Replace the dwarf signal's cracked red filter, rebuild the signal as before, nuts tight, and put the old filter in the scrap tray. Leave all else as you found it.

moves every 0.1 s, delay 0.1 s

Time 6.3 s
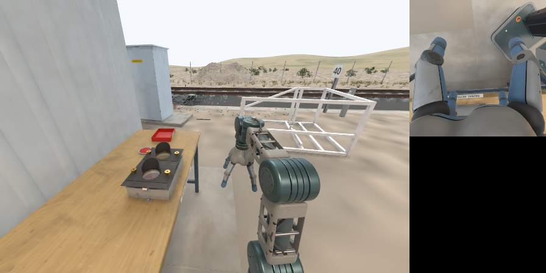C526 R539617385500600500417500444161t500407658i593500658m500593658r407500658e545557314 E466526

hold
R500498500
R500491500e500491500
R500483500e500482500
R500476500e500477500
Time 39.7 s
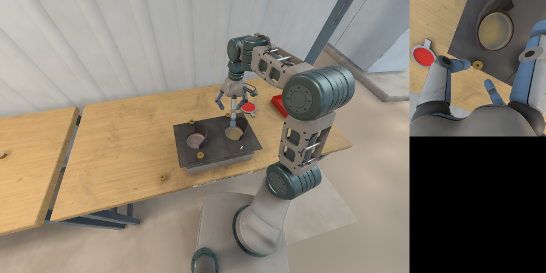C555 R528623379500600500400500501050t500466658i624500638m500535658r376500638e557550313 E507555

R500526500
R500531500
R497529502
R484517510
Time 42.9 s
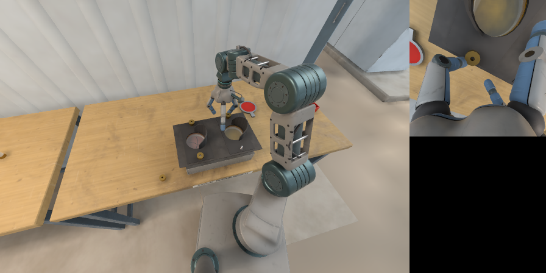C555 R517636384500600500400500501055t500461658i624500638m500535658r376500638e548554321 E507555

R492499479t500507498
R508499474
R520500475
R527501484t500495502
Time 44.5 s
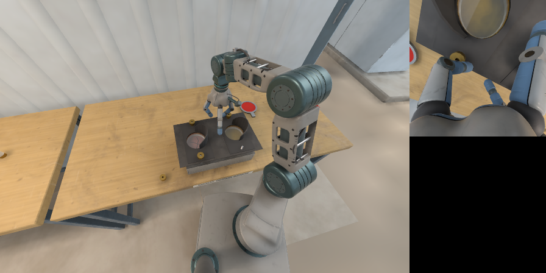C555 R517635376501600501400501500040t500475654i624500638m500535658r376500638e552551315 E507555

R528501494t500490503
R522502510t500487504
R511501518t500489503
R503500514t500494501
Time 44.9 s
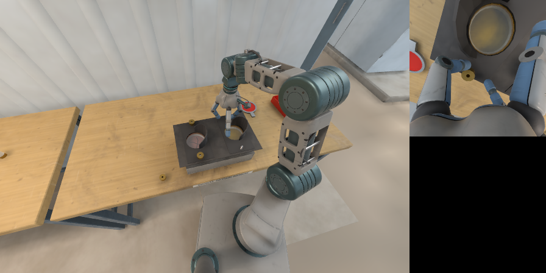C555 R525635377500600500400500501051t500465658i624500638m500535658r376500638e555550313 E507555

R500500504t500500499
Rt500503499
hold
R498500502t500502500
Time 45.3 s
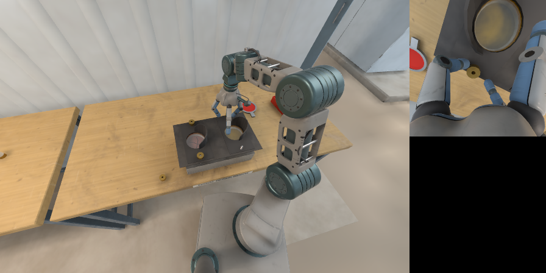C555 R525635379500600500400500501052t500464658i624500638m500535658r376500638e554551316 E507555

R491500510t500502500
R482500517
R476501514t500504499
R474500504t500507498
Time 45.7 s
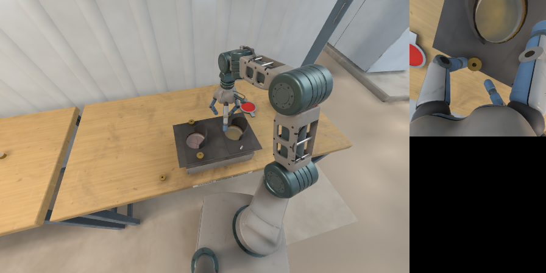C555 R519635384500600500400500501053t500463658i624500638m500535658r376500638e550553321 E507555

R483500489
R494500481
R508500477t500499500
R519501477t500496502
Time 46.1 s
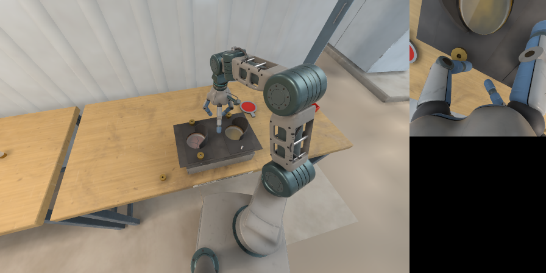C555 R515635378501600501400501500043t500473655i624500638m500535658r376500638e550552317 E507555

R526501484t500492503
R528502496t500489504
R519501510t500492502
R509500517t500498500
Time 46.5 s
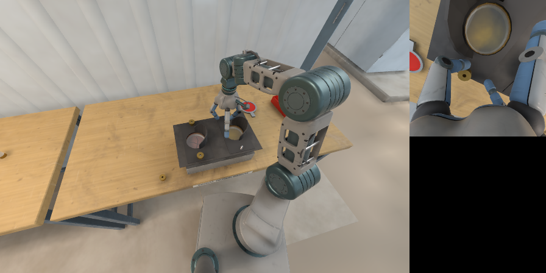C555 R524635375500600500400500501052t500464658i624500638m500535658r376500638e555550313 E507555

R508500513t500501499
R511500505t500503499
R510500500
hold
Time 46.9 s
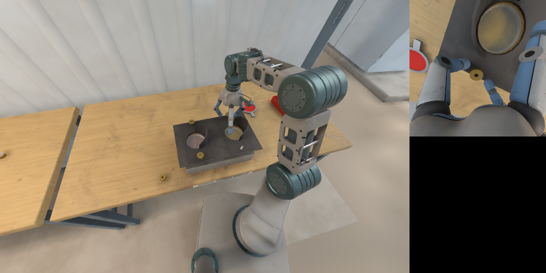C555 R528635379500600500400500501051t500465658i624500638m500535658r376500638e556551315 E507555

hold
Rt500506500m500493500
Rt500512500m500487500
Rt500512500m500487500
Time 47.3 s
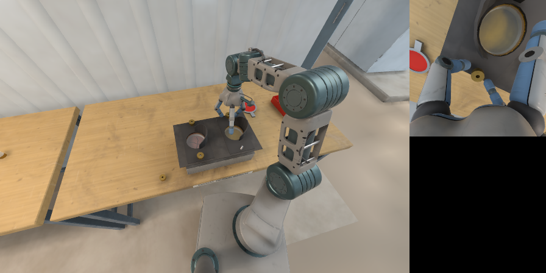C555 R528635379500600500400500501040t500471658i624500638m500529658r376500638e556551315 E507555

Rt500503499m500495498
Rt500506497i498500502m500489495r502500502
Rt500503499i500500499m500495498r500500499
Rt500507498i498500502m500489496r502500502
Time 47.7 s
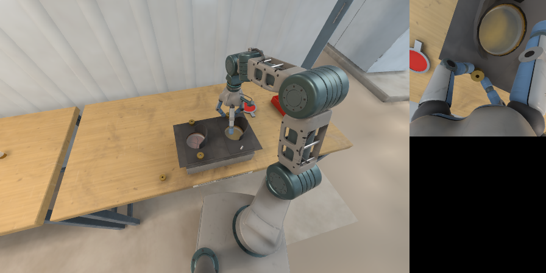C555 R528636379500600500400500501025t500477656i623500639m500521656r377500639e556551315 E507555

R500499500t500511496i495500504m500484493r505500504
Rt500512495i493500506m500482491r507500506
Rt500511495i493500506r507500506
Ri493500505r507500505
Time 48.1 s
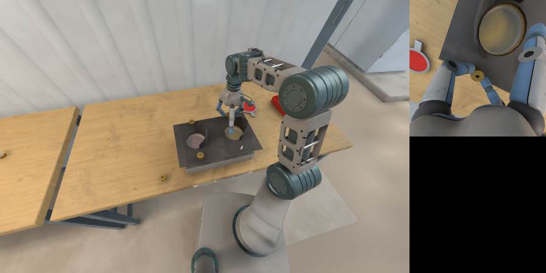C555 R528635379500600500400500501023t500479656i617500644m500521656r383500644e556551315 E507555

Ri493500505r507500505
Ri493500505r507500505
Ri493500505r507500505
Ri493500505r507500505
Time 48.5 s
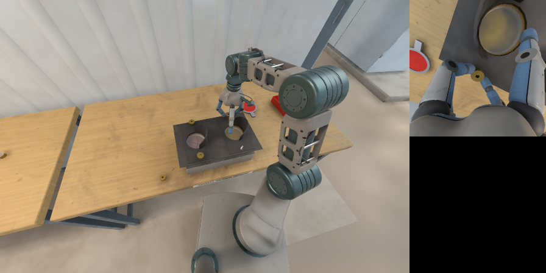C555 R528635379500600500400500501023t500479656i609500650m500521656r391500650e556551315 E507555

R500498500i496500502r504500502
R500489500i499500500r501500500
R498478499i503500498r497500498
R488472494
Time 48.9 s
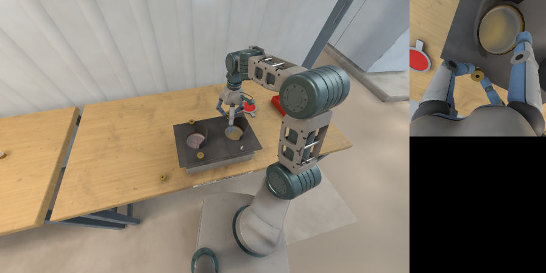C555 R528631379500600500400500501023t500479656i606500652m500521656r394500652e556550314 E507555

R476470488500501500500i498500501r497500498
R464472482500502500500i498500501
R457476479500502500500
R454482477500502500500i497500501
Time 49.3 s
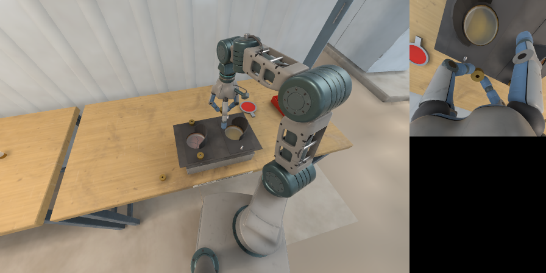C555 R517620373500600501400500503023t500479656i606500652m500521656r391500650e553549311 E507555

R453487477500502500500
R452493476499502500500i496500502
R451497476499502500500i495500503
R450500476500502500500
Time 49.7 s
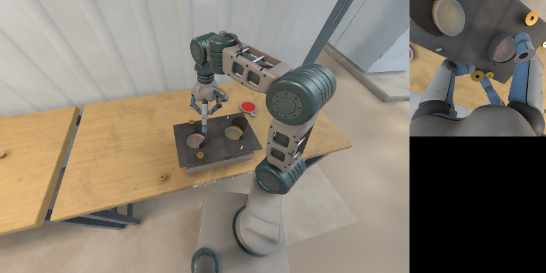C555 R496616363500600500400500506023t500479656i602500654m500521656r391500650e546548309 E507555

R450500476500503500500
R450500476e475505503
R451500476500502501500e473506504
R452500476500502501500
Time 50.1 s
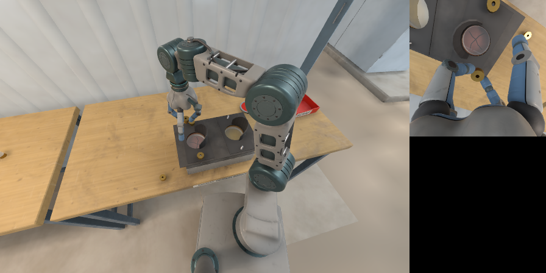C555 R473616351501600500400501510023t500479656i599500656m500521656r391500650e532550310 E507555

R452501476500502501500
R456508478500502500500
R463517482500502500500
R472531487
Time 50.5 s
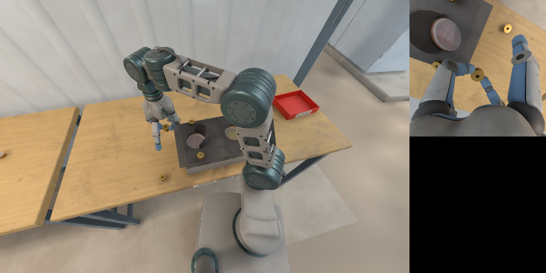C555 R454619342501600500401501513023t500479656i599500656m500521656r391500650e518552310 E507555

R480543491
R486550493500500501500
R488552494500501501500
R489553494
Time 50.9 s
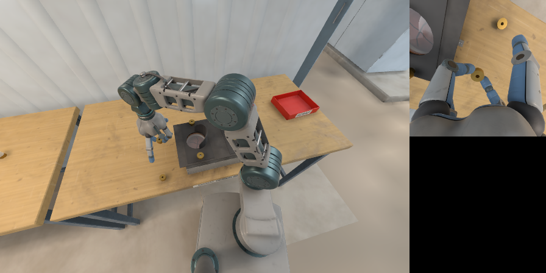C555 R447637339501600500401501514023t500479656i599500656m500521656r391500650e512555311 E507555

R490553494
R492549495
R494541497
R497527498
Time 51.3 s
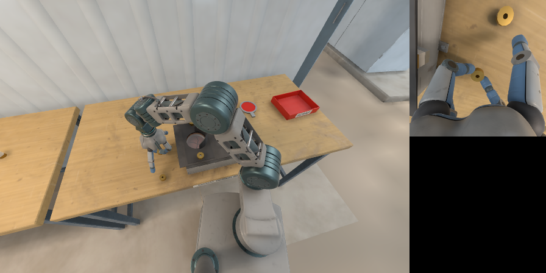C555 R443660336501600500401501514023t500479656i599500656m500521656r391500650e503562313 E507555

R499515499
hold
Rt500508497i501500499m500487494
Rt500503499i501500500m500495498
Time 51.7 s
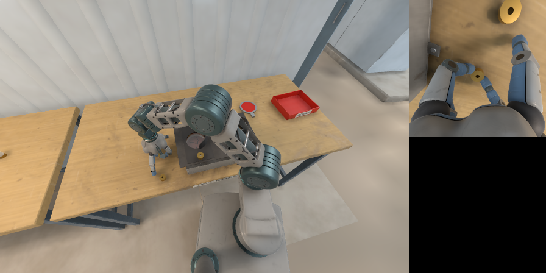C555 R442664336500600500401500514023t500479656i599500656m500521656r391500650e501564314 E507555

Rt500499500i500500501m500501500
Rt500497500i499500500m500503500
Rt500495500i499500500m500505500
Rt500488500i505500497m500512500r493500495
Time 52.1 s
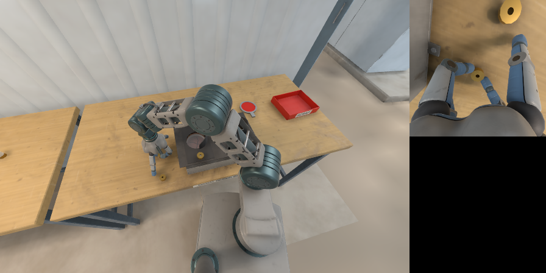C555 R442664336500600500401500514029t500476657i599500656m500524657r391500650e501564314 E507555

Rt500490500i514500491
Ri521500485
Rr494500495
Ri511500491r494500495
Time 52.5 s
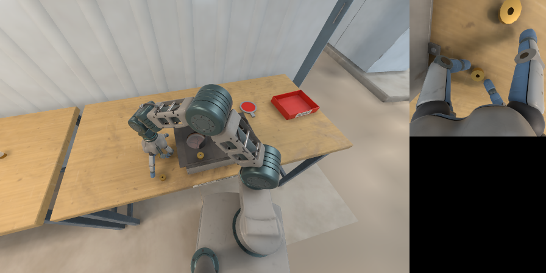C555 R442664336500600500401500514049t500466657i614500647m500534657r385500646e501564314 E507555

Ri507500494r494500495
Rr495500495
Ri503500497r496500496
Rr497500497
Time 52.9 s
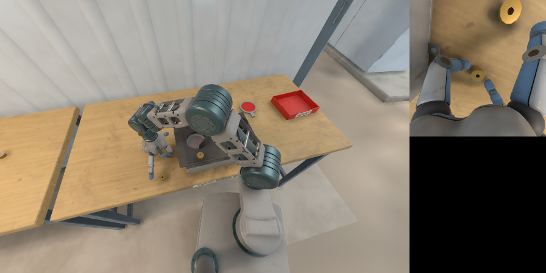C555 R442664336500600500401500514050t500466657i623500639m500535657r378500640e501564314 E507555

Ri501500499
R500497500
R501482501i500500501
R501465502i500500501e513492497
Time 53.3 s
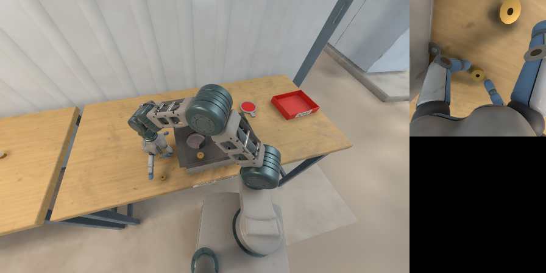C555 R442663336501600500401500514050t500466657i624500638m500535657r376500638e501563314 E507555

R504452503
R507448505
R508446506
R509446507499499500500
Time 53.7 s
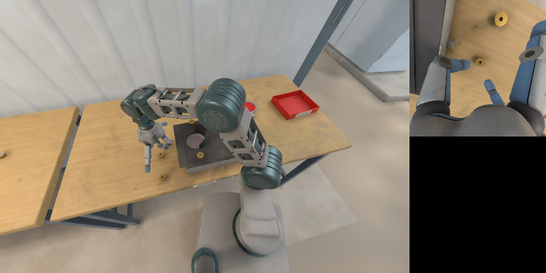C555 R445640338500600501401500514050t500466657i624500638m500535657r376500638e510557312 E507555

R512450509
R517458513500498499500i500500499
R525472520500497499500
R534484526500497499500
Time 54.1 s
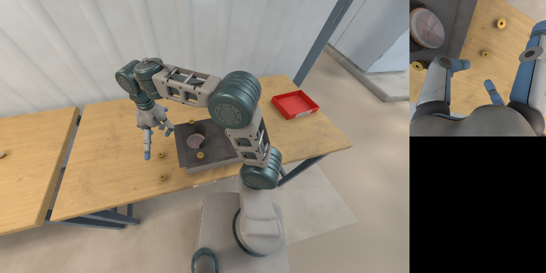C555 R450623342500600500401500511050t500466657i624500638m500535657r376500638e515554311 E507555

R542493532500496500500
R544498533500496500500
R544500534500496500500
R543502534500496499500
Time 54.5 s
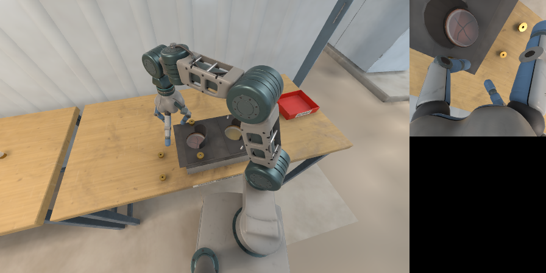C555 R470620357500600500400500505050t500466657i624500638m500535657r376500638e528551314 E507555

R537505529500496499500
R528508521500497500500
R515506512
R505503504
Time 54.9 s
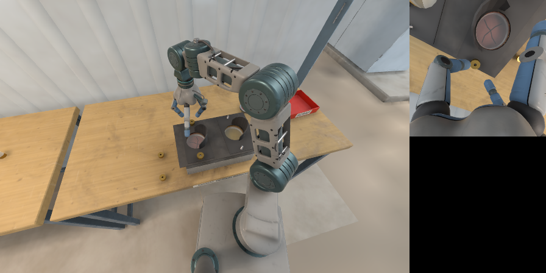C555 R482622367500600500400500501050t500466657i624500638m500535657r376500638e533552316 E507555

R500501500
hold
R500502499
R500513499
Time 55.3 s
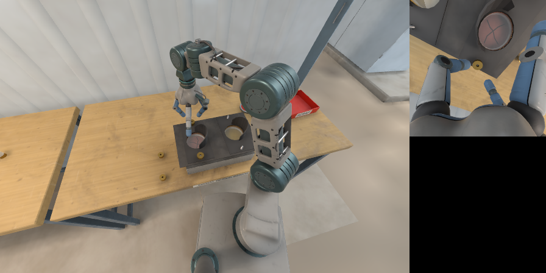C555 R482623367500600500400500501050t500466657i624500638m500535657r376500638e534552317 E507555

R500525500
R500530500
R497528502
R485517509
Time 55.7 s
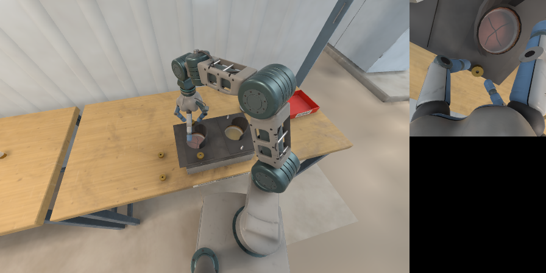C555 R482634367500600500400500501050t500466657i624500638m500535657r376500638e532553318 E507555

R472506517
R468501514
R471500504t500503500
R481499489t500506499
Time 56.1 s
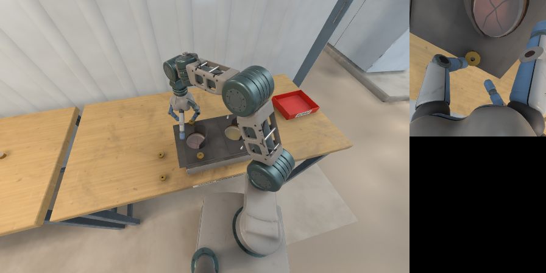C555 R471636372500600499400500501054t500462658i624500638m500535657r376500638e522558324 E507555

R493499479
R508499474t500503500
R520500475t500498501
R526501484t500494502e525494488
